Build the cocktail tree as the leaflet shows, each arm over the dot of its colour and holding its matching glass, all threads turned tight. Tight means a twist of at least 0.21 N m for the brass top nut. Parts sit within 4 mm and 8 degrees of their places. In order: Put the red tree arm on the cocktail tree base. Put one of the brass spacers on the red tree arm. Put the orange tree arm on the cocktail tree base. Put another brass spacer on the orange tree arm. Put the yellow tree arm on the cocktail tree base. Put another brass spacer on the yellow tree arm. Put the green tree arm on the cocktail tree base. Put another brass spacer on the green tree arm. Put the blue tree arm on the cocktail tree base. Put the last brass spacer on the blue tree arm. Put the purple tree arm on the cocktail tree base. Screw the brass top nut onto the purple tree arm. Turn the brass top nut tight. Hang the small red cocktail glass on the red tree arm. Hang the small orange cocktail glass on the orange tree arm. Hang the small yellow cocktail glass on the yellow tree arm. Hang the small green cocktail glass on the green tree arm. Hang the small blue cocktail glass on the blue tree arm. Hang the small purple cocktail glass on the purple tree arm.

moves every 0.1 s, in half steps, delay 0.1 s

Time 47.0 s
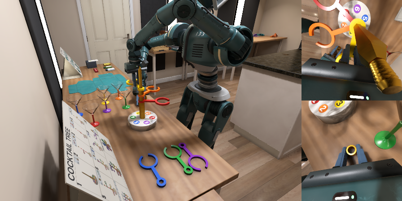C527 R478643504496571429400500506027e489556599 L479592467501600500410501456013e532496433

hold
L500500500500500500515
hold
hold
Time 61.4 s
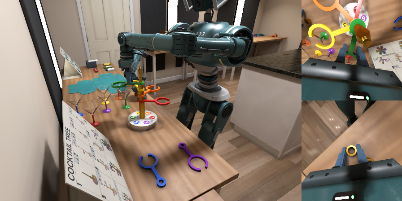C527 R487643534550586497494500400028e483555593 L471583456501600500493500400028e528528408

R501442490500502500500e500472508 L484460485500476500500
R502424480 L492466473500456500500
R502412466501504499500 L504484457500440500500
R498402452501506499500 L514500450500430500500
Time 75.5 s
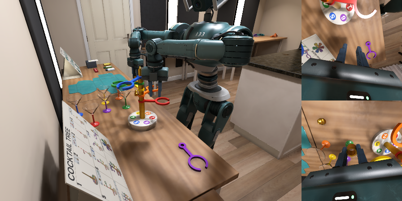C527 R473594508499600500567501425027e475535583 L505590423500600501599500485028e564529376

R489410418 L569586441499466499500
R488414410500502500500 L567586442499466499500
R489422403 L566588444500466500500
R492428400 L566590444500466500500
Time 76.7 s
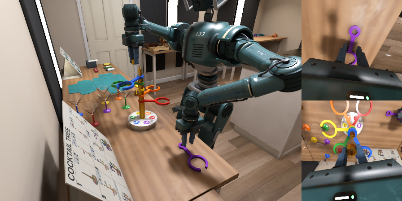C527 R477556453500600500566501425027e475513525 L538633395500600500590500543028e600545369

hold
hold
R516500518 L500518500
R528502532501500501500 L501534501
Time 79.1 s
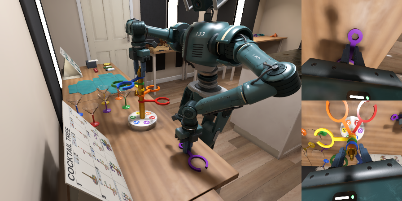C527 R483573456499600502566502425042e472521528 L538644396500600500591500542013e596549369

R456466483497504500500 L484432515
R450472495499508501500 L475420524
R450490524499514501500 L463410534500498500500e474470498
R455510554497518503504 L455402543
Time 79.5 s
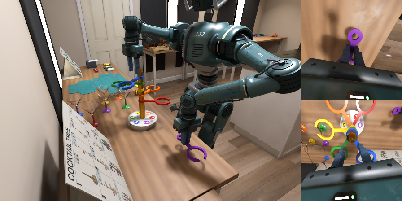C527 R475567452499600501564501423042e473519526 L535631398500600500591501542013e597545368

R461526586497522503500 L451400547
R468534607499524501500e484510608 L451402550501500499500
R480538615500524500500 L451404550
R487538616501522499500 L451404550
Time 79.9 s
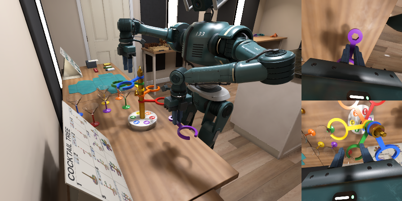C527 R466571469497600500551501414046e469521543 L525610408500600500590500543013e587539369

R490544616501522499500 L448404550
R493548616501522499500 L447404551500498500500e434450521
R497554612501520499500 L445406553
R500560609500520497500 L445408553
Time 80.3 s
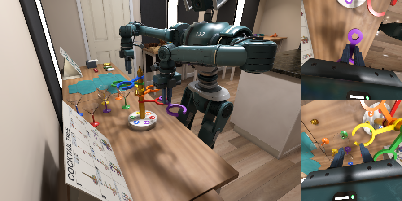C527 R464580493498600500536501407046e471526568 L514590418500600500590500544013e573530372

R502568603500522497500 L444410554501500501500
R504574599501522499500 L444412554
R505580595501520499500e548526580 L444416557
R503582590500520500500 L444422557500498500500
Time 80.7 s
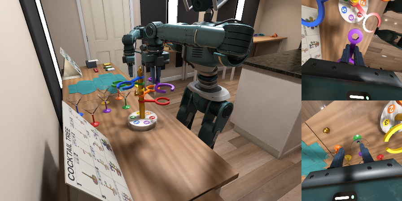C527 R465594516499600500521500402046e479534589 L502570430500600500590500544013e559520380

R505586589500520500500 L454440547
R505588589500522500500 L469458534
R504586586500522500500 L484478518
R503582582500520500500
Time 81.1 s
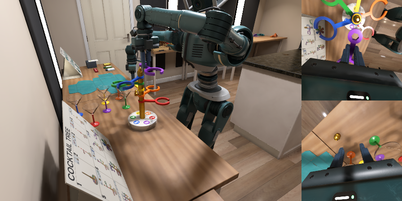C527 R466613535500600500506500400046e490540603 L493557440500600500589500545013e548513390

R502566565500514500500
R502548548501510499500
R501524525
R500508508501502501500
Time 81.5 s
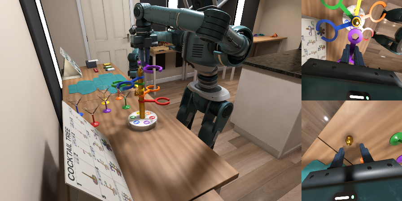C527 R467627549500600500495500400046e498542610 L492556440500600500589500545013e547513391

hold
R500498497500500500500
hold
hold
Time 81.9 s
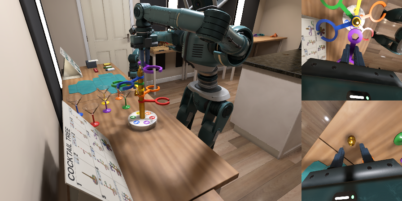C527 R467628550500600501494501400046e498542610 L492556440500600500589500545013e547513391

R503524500 L489502520
R506548500 L482504537499498499500
R504560501 L483510536
R503558500 L489516520
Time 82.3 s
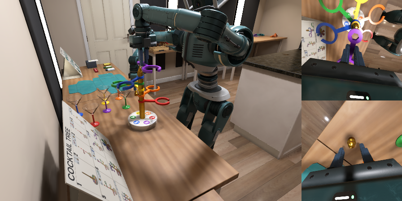C527 R468633550500600501494501400046e497543609 L490557444500600500589500545013e544513394

R504548498 L497522506
R501536499500500500460 L500526500
R499520501500502500460 L500526500e501504496
R500506500500500500460 L500526500
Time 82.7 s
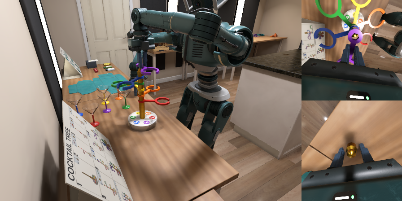C527 R468643550500600501494501400045e493546606 L489561447500600499589500546013e542514395

R500498500500500500464 L501524501
L500524500
L500514500
hold
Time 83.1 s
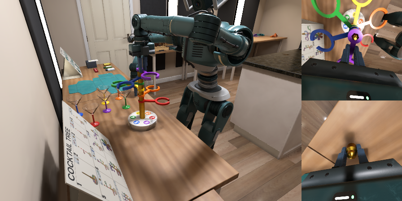C527 R468644550500600501494501400029e493546606 L489566447500600499589500546013e542516394

L500500500
hold
R500500500
hold
L500500500499500501515
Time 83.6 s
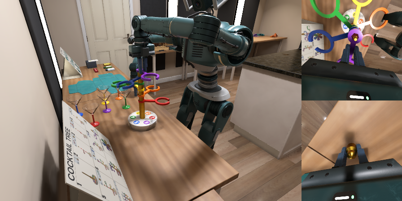C527 R468644550500600501494501400029e493546606 L489567447500600500589500545013e542516394

hold
hold
hold
R501484499 L503490494
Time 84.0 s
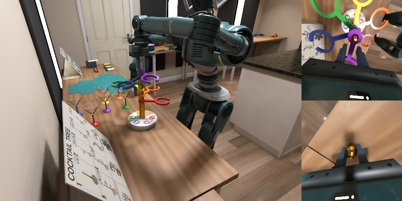C527 R468644550500600501494501400029e493546606 L489567447500600499589501545028e542516394

R500460494 L508470483
R501436482 L512456470504498501500
R501422460 L510456460506496503500
R502414439e480480487 L502464448510494504540
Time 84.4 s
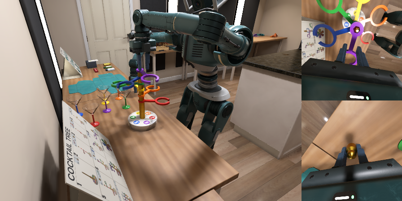C527 R468634548500600500493500400029e494545607 L490560442499600501589500546028e545514392

R502408425500500500500 L496476434514492508540
R503404418 L493482417522490512540
R504402414 L491480401525486515540
R503404412 L488476393526484516540
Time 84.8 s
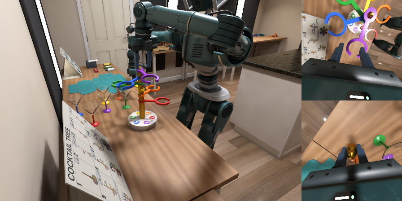C527 R468615532500600500493500400029e489541602 L489555427492599513585500552052e555516384

R501406414 L488476390528484517540
R500406412e454460429 L488476390526486519535
R501408411 L488476393523486519500e549518477
R502410409 L490478408520488516500e536512485
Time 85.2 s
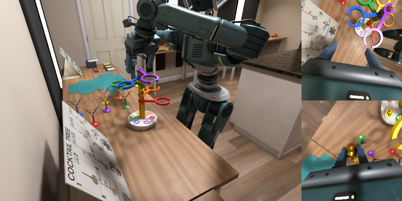C527 R468595513500600501493501400029e478534588 L487550404477592530579500561088e568523375

R504412405 L492484430516490512500
R505416404 L494492459509494508500
R505420401 L497496483
R509424399
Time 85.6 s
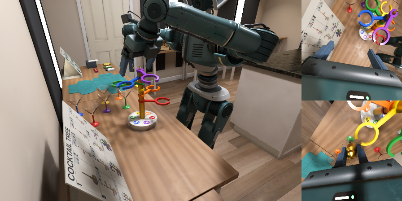C527 R469576493500600501493501400029e471525569 L485547391467587538575500566100e574525373

R513428395499500499500
R519436392
R527444391e514462391
R530454403e522464403
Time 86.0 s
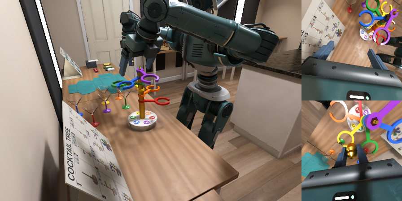C527 R472562470501600501493501400029e470517547 L485547391467587537575500566100e574525373

R527468424
R517482456
R506492481
hold
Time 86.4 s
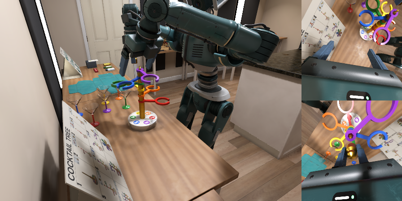C527 R477556456500600501493501400029e474512530 L485547391467587537575500566100e574525373

R500500500500498500500
hold
hold
R520502499
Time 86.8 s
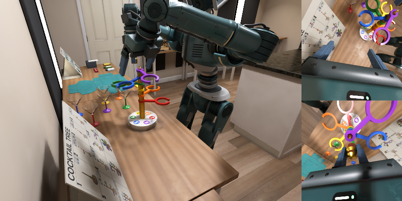C527 R477556456500600500494500400029e475512529 L485546391467587537575500566100e574525373

R538504500501500501500
R535508500
R520514499
R506522500
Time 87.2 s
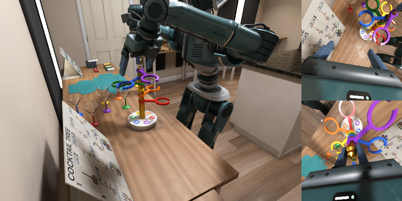C527 R483557456499600501494501400029e475511529 L485546391467587537575500566100e574525373

R500524500
R499522499
R500520500
hold
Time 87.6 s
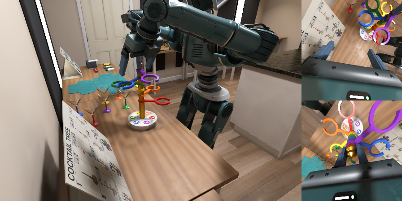C527 R483562456500600501494501400029e474514529 L485547391467587537575500566100e574525373

hold
hold
R500500500501548499500
R501500501501596499500
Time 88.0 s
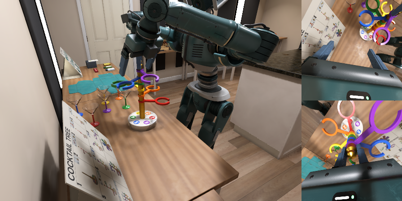C527 R483563456500600501494501400029e474514529 L485547391467587537575500566100e574525373

R500500500501614499500
R500500500501616499500e509476503
R500500500501616499500
R500500500501616499500
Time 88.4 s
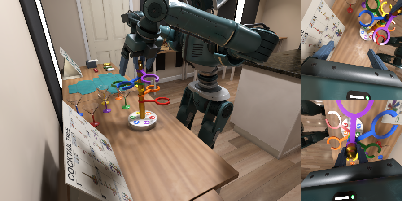C527 R483563456501600501420501440029e475511529 L485546391467587537575500566100e574525373

R500500500501616499500
R500500500501618499500
R499500499500618497500e511476502
R499500499500616497500
